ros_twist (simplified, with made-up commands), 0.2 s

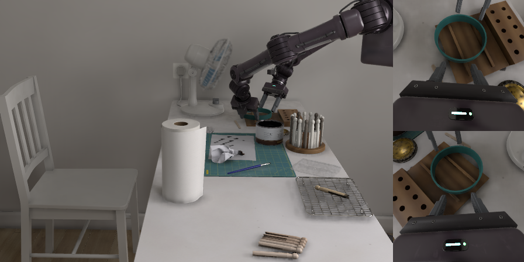R 622 -104 33, 5 64 -77, 100 -7 0, 60. L 612 67 33, 12 -63 -77, -98 -19 0, 60. Base. Camera -557 2003 687, 57 -76 -31, -80 -60 0

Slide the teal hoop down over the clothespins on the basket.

right_twist: {linear: {x: -0.003, y: 0.041, z: 0.001}, angular: {x: 0.00, y: 0.00, z: 0.00}}
right_gripper: {position: 0.060}
left_twist: {linear: {x: 0.001, y: -0.042, z: 0.001}, angular: {x: 0.00, y: 0.00, z: 0.00}}
left_gripper: {position: 0.060}
cmd_vel: {linear: {x: 0.000, y: 0.000}, angular: {z: 0.00}}
